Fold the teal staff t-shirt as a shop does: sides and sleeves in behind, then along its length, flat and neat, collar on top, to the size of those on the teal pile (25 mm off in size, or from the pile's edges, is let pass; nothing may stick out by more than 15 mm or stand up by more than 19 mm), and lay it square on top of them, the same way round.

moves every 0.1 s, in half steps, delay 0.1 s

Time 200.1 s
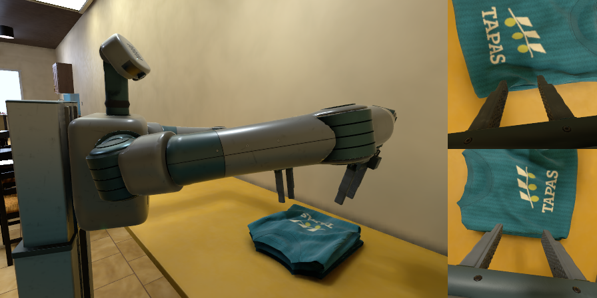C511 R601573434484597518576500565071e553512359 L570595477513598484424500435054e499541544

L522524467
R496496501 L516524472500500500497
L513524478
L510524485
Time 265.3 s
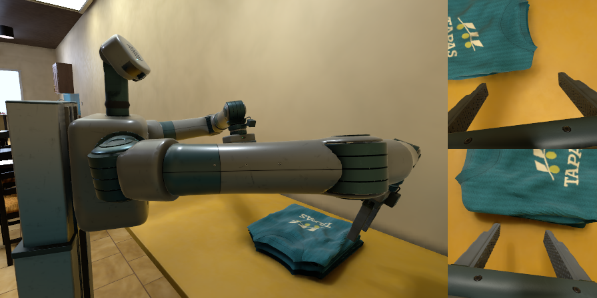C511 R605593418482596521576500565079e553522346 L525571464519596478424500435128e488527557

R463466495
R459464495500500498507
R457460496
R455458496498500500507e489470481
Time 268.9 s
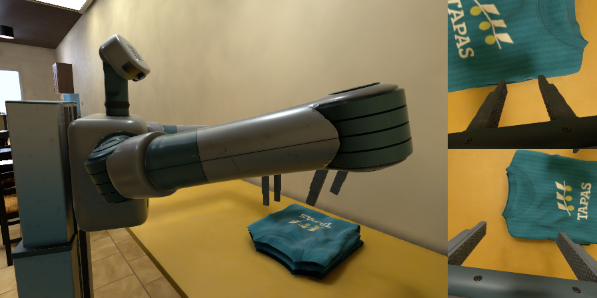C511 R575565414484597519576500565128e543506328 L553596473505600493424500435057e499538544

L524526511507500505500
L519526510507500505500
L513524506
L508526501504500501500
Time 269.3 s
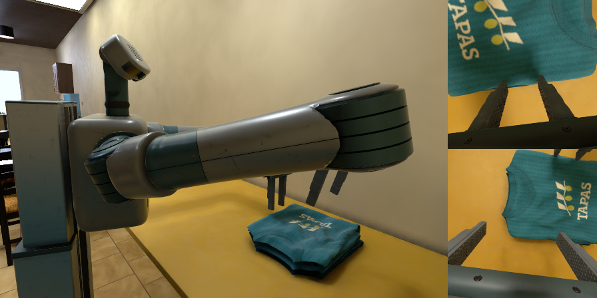C511 R575565414484597519576500565128e543506328 L558601475502600498424500435054e501539540

L502526500504500501500
L500526498
L500524498
L500522498
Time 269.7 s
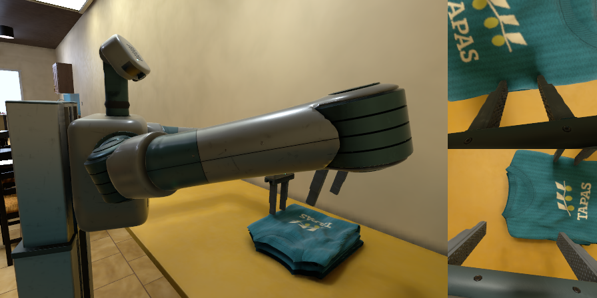C511 R575565414484597519576500565128e543506328 L559605475500600500424500435054e502541539

L500518500500500500500
L500516500
L498514500
L498512500
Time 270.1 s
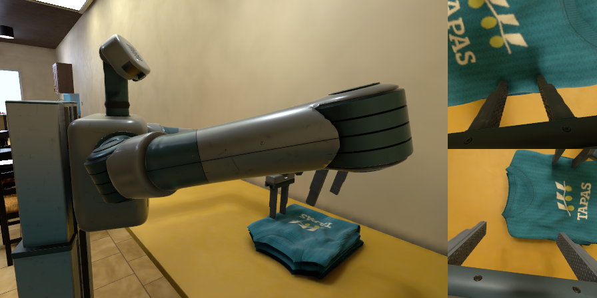C511 R575565414484597519576500565128e543506328 L559609475500600500424500435054e502543538

L498510500
L498510500
hold
hold
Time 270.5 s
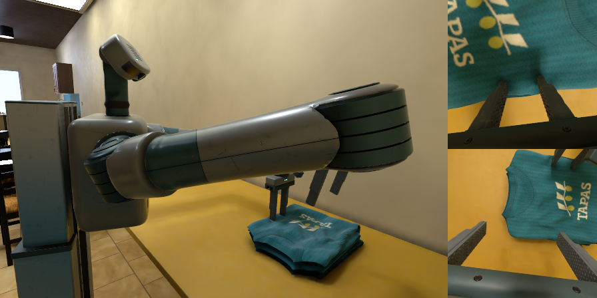C511 R575565414484597519576500565128e543506328 L559611474500600500424500435054e502544538

hold
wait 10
L498486500
L498474500
L498464500
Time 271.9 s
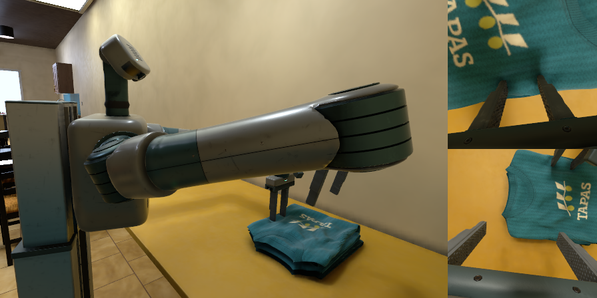C511 R575565414484597519576500565128e543506328 L559609474500600500424500435054e502543538

L496462501
L496464503
L498466500500500500497
L501470492498500498500
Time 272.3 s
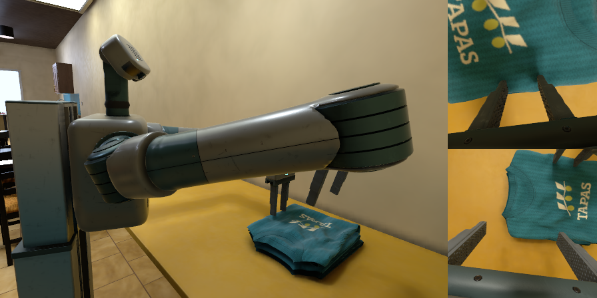C511 R575565414484597519576500565128e543506328 L559604474500600500424500435051e503540538

L505472479496500497495
L513476464493500493500
L518478451491500491494
L523482443488500489500
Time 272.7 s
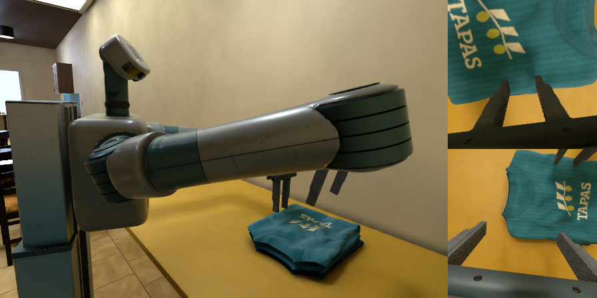C511 R575565414484597519576500565128e543506328 L561600469503600497424500435040e504539536

L522486441487500490495
L521494443488500489500
L519500447489500491495
L519508447491500491500
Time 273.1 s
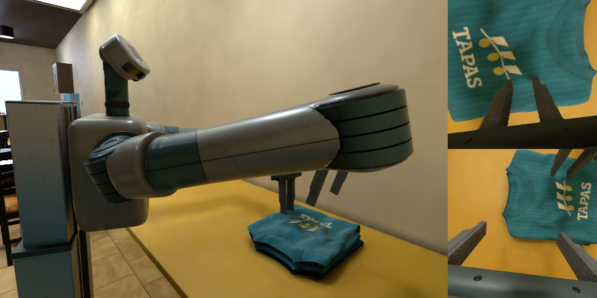C511 R575565414484597519576500565128e543506328 L565598459509599490424500435030e506540532

L519514449491500491497
L518518453493500493500
L515518460493500495500
L510518472496500497500
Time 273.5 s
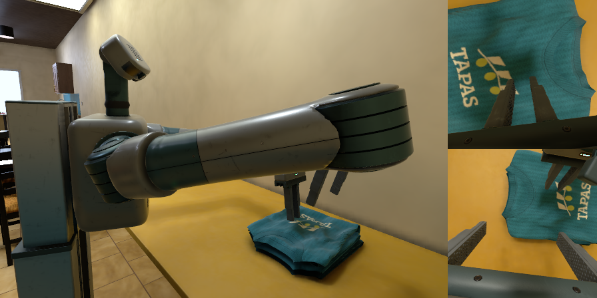C511 R575565414484597519576500565128e543506328 L569601451512598486424500435027e508543527

L504518485
L499518494
L498516498500500498500
L498516500
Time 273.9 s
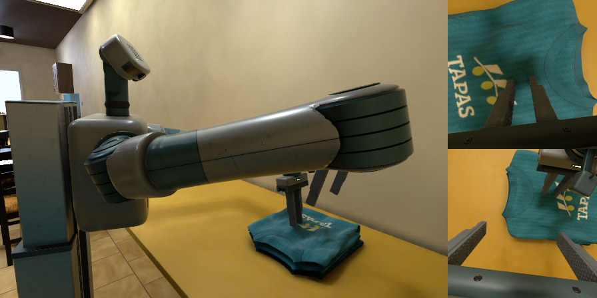C511 R575565414484597519576500565128e543506328 L570605449513598484424500435027e508545526

L498514500
L498516500
L498516500
L498518500
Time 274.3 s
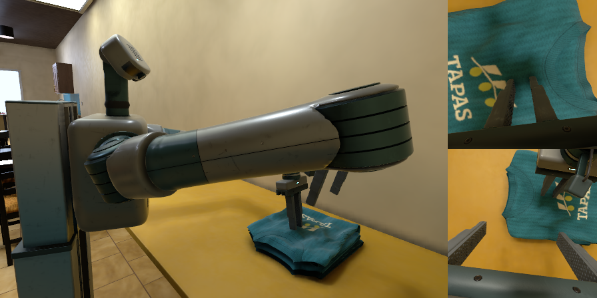C511 R575565414484597519576500565128e543506328 L570608449514598485424500435027e508547526

L498516500
hold
L498504502
hold
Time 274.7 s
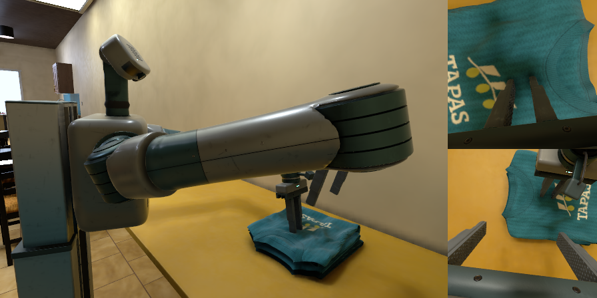C511 R575565414484597519576500565128e543506328 L570610449514598484424500435027e508548526

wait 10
L496490501
L496480501
L498470500
L498468500
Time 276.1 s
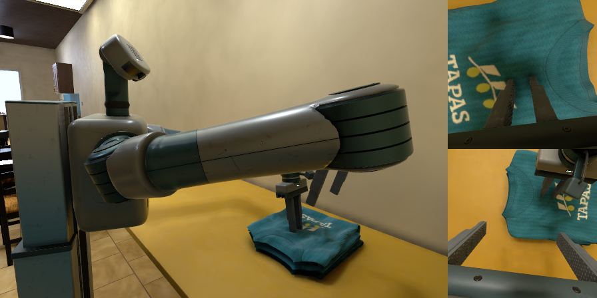C511 R575565414484597519576500565128e543506328 L570608449514598485424500435027e508547526

L498466500
L496466501
L497466504
L495466511500500500508
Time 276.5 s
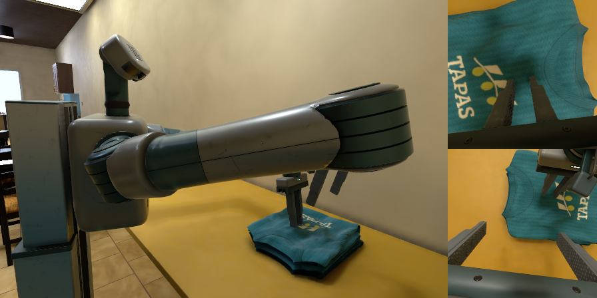C511 R575565414484597519576500565128e543506328 L570603449514598484424500435027e508544526

L492466519
L492464527498500498516
L489464538
L488464548498500498513
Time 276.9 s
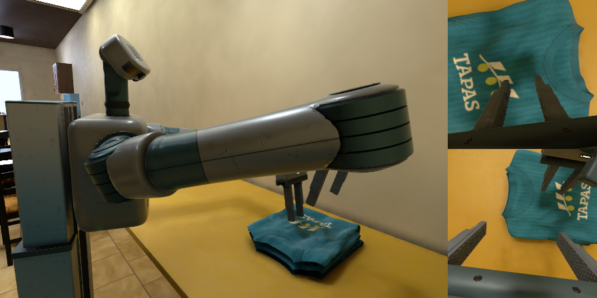C511 R575565414484597519576500565128e543506328 L569597452514598484424500435045e507541530

L483464557498500498500
L482464565498500498515
L481464571498500498500
L480464577498500498517
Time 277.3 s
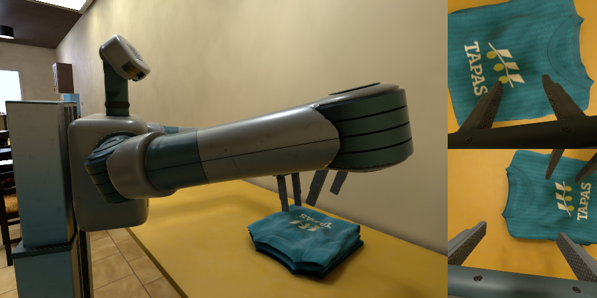C511 R575565414484597519576500565128e543506328 L567591461515597483424500435073e502538539

L479464584496500499500
L479464582496500497500
L484474559
L490484532
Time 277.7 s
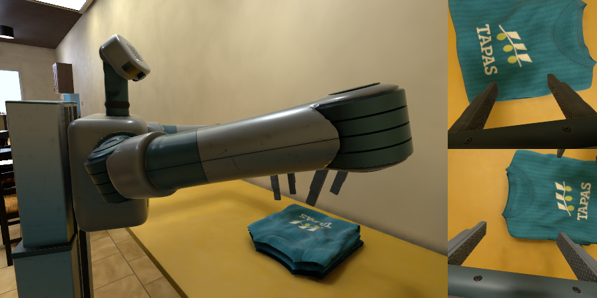C511 R575565414484597519576500565128e543506328 L564586475517597480424500435090e495537550

hold
hold
hold
hold
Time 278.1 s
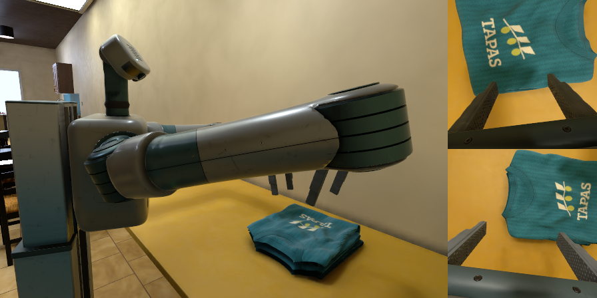C511 R575565414484597519576500565128e543506328 L564585477517596480424500435090e494536551

L487494496500500500503
L478488489500500500507
L468480484
L461476481500500500504e498484502
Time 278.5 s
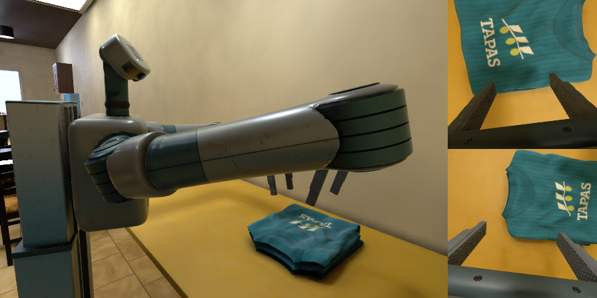C511 R575565414484597519576500565128e543506328 L562584476517597480424500435097e494536551

L457474478e498482502
Re503498506 L452472476500500500505e498480502
L450470472
L446468473500500500506
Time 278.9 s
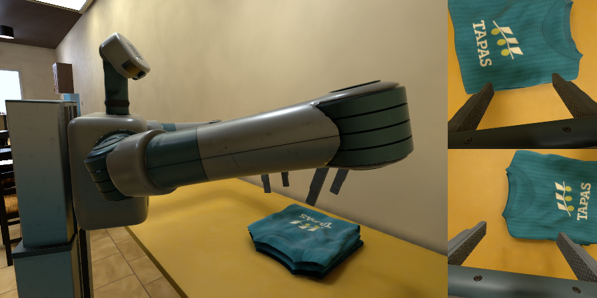C511 R574565414484597519576500565128e543505328 L555579472518597481424501435106e493532552

L446466471
L443466469500500502505
L443466469
L443468469500500502504
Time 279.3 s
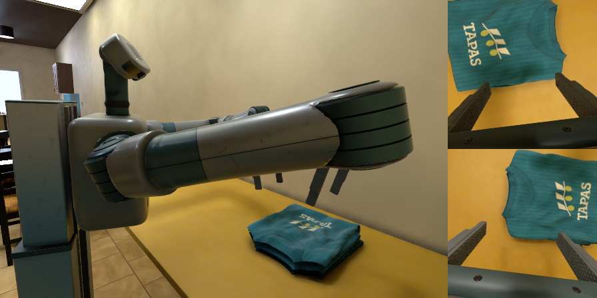C511 R575565414484597519576500565128e543505328 L546574467518597481424501435117e493528551

L446470473
L450470474500500500504
L452470476
L454472476498502500503
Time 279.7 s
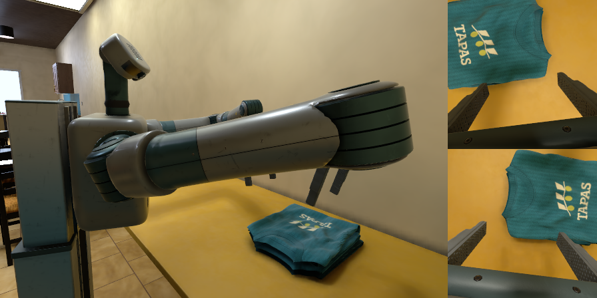C511 R575565414484597519576500565128e543505328 L537569462518597481424501434125e494524551

L461476479
L467480482
L476488489
hold
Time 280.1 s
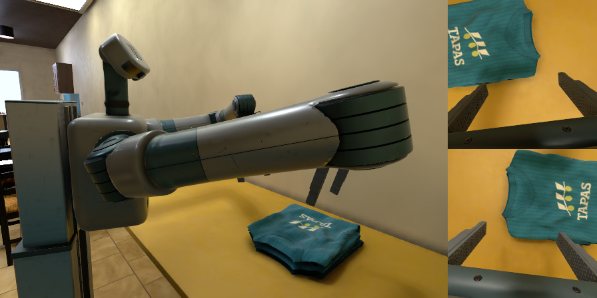C511 R575565414484597519576500565128e543505328 L531565459517596480424500435128e494522550

hold
hold
hold
hold
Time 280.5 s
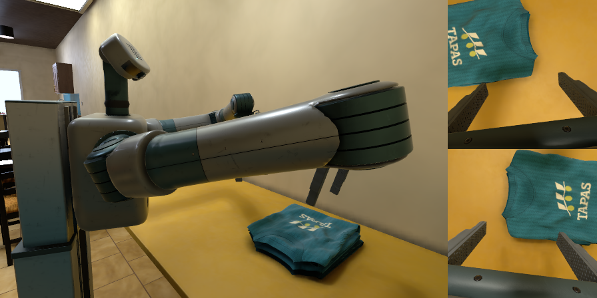C511 R575565414484597519576500565128e543505328 L530565458517597480424500435128e494522550

hold
hold
hold
hold
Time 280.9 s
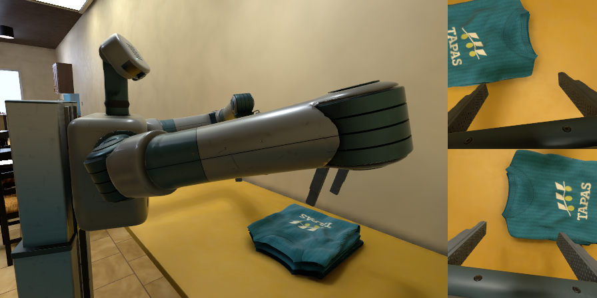C511 R575565414484597519576500565128e543505328 L530565458517597480424500435128e494522550

hold
hold
hold
hold
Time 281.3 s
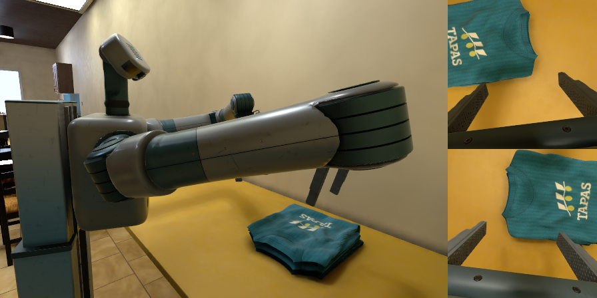C511 R575565414484597519576500565128e543505328 L530565458517597480424500435128e494522550

done
